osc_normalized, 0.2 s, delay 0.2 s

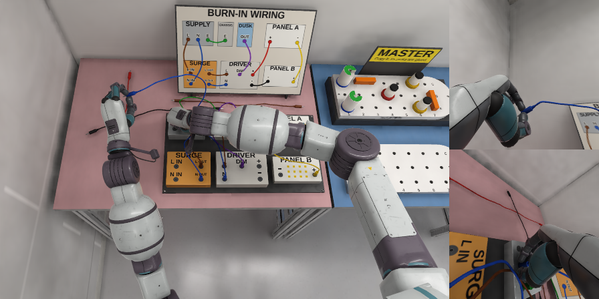R 813 90 68, 16 -25 -96, 76 65 -4, 14, tips 22 40 153, 33 70 153, 9 78 154. L 844 261 303, 85 -32 -41, -50 -30 -81, 0, tips 25 -45 133, 27 -69 135, 9 -56 78. Base. Camera 216 198 1201, 38 -18 -91, -28 -96 7

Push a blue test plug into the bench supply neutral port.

[0.002, -0.003, 0.010, 0.000, 0.000, 0.000, 0.57, 0.000, 0.000, 0.000, 0.001, -0.022, 0.000, 0.000, 0.000, 0.000, 0.000, 0.000, 0.000, 0.000, 0.000, 0.000, 1.00, 0.000, 0.000, 0.000, 0.000, 0.000, 0.000, 0.000, 0.000, 0.000, 0.000, 0.000, 0.000]
